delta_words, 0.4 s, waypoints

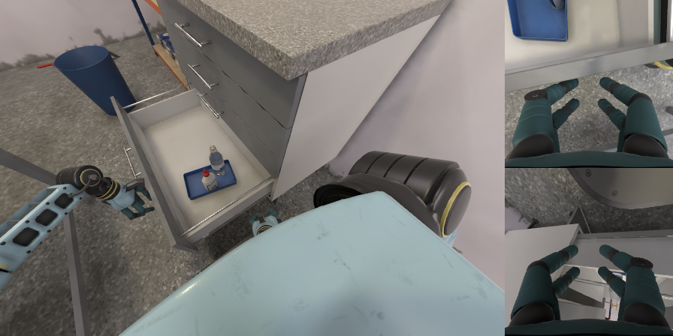R 48 634 167, 4 82 57, -93 24 -29, 28, tips 19 -22 131, 19 22 131, -19 22 131, -19 -22 131. L -390 600 203, 24 97 1, 40 -9 -91, 28, tips 19 22 131, 19 -22 131, -19 -22 131, -19 22 131. Camera 991, 0 85 52, 100 0 0

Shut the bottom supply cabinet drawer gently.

R right 0 tipnear 1 open 1t500499499i500501500m500501500r500499499 L right 47 down 2 away 33 tipaway 1 ccw 6 tipright 4 open 1i500499500m500499500r500500499
